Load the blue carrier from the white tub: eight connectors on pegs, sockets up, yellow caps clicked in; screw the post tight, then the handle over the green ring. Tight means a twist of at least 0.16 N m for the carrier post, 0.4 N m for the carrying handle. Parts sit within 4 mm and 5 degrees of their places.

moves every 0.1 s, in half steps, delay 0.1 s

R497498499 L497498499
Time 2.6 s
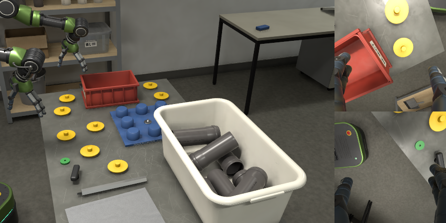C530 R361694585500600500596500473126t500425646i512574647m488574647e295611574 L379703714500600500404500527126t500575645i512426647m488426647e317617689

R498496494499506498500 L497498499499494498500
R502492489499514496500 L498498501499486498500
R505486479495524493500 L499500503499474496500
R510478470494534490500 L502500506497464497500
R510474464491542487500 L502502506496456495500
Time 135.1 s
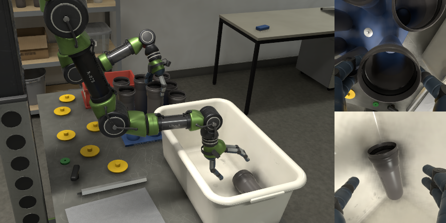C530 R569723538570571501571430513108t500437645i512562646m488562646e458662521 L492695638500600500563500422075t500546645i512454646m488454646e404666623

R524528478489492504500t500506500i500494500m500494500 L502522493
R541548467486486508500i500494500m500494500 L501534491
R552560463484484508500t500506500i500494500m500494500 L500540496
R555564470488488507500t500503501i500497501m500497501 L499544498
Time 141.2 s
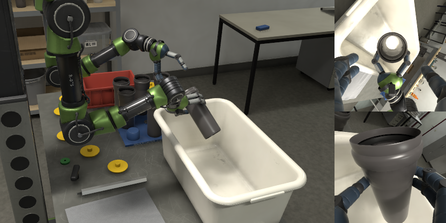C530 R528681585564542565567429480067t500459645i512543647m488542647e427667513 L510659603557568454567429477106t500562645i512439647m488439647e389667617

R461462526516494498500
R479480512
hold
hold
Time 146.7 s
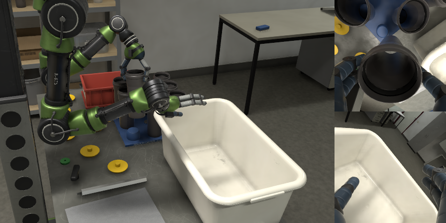C530 R526670558576536554560429463108t500437645i512562647m488562647e412665513 L468680627502599488592493462075t500547645i512454647m488455647e377666613

L487592509523496504500
L492558507
L495530504
hold
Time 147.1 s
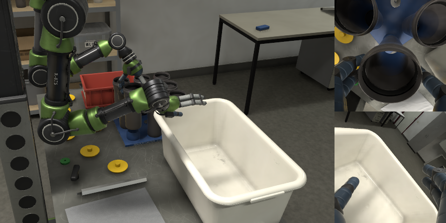C530 R525670558576536554560429463108t500437645i512562647m488562647e412666513 L466694628500600499593500463075t500547645i512454647m488455647e371665612

hold
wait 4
L499498498
L501498497
hold
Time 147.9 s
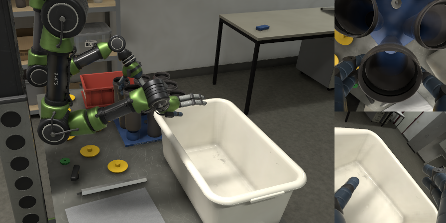C530 R526670558576536554560429463108t500437645i512562647m488562647e412665513 L466695628500600500593500463075t500547645i512454647m488455647e370665612

L500498500
hold
hold
hold
L499510498501498502500
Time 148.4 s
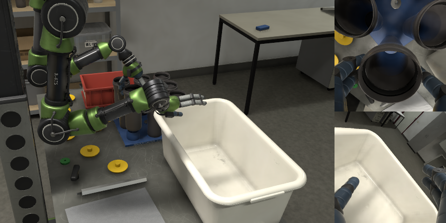C530 R526670558576536554560429463108t500437645i512562647m488562647e412665513 L466695628500600500593500463075t500547645i512454647m488455647e371665612

L501522497501498504500
L501536497
L499540498501500504500
L497544499
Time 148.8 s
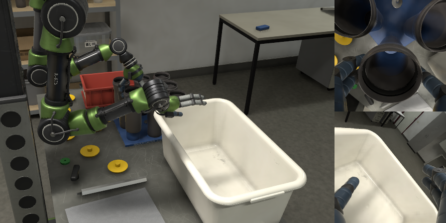C530 R526670558576536554560429463108t500437645i512562647m488562647e412665513 L467699628498600501593502464075t500547645i512454647m488455647e371665612

L497546499
L497546499
L498544501
L498530501
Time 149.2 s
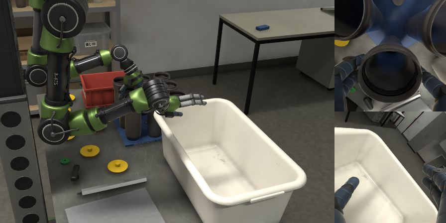C530 R526670558576536554560429463108t500437645i512562647m488562647e412666513 L467706628497600501593503464075t500547645i512454647m488455647e370665612

L498516501
hold
hold
hold
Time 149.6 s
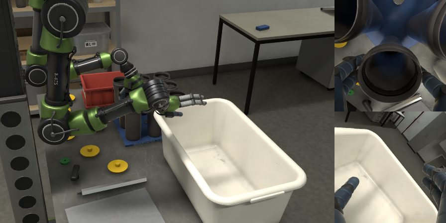C530 R526670558576536554560429463108t500437645i512562647m488562647e412665513 L467709628498600501593503464076t500547645i512454647m488455647e369664612

Lt500477498i500519498m500518498
Lt500492500i500506500m500506500
L499496498t500501500i500499500m500499500
L499492498t500502500i500498500m500498500
L499480498t500503500i500497500m500497500
L498464501t500504500i500496500m500496500
L498446501t500512500i500488500m500488500
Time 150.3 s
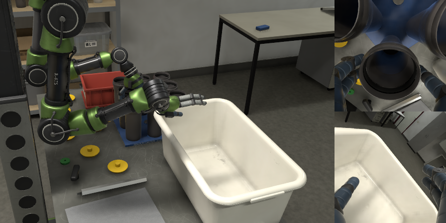C530 R526670558576536554560429463108t500437645i512562647m488562647e412665513 L467708628498600501593503464082t500550645i512451647m488452647e369664612

L498434501t500513500i500488500
L499434498t500508500i500492500
L499440498t500502500i500498500
L497460499t500498500m500499500
